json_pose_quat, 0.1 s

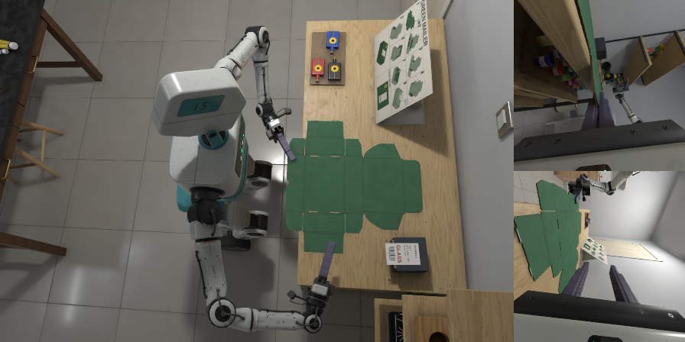R 464 -297 158, 23 97 1, 3 -1 100, 50. L 307 75 2, 51 -86 0, 1 0 100, 3. Base. Camera 391 -502 1606, -13 30 -94, 99 8 -11
{"right": {"position": [0.464, -0.297, 0.158], "rotation": [0.072, 0.092, 0.699, 0.706], "gripper": 0.050}, "left": {"position": [0.307, 0.075, 0.002], "rotation": [0.681, 0.681, 0.191, 0.186], "gripper": 0.003}, "base": [0.000, 0.000, 0.000]}

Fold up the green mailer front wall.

{"left": {"position": [0.308, 0.080, 0.022], "rotation": [0.689, 0.683, 0.167, 0.175], "gripper": 0.000}}
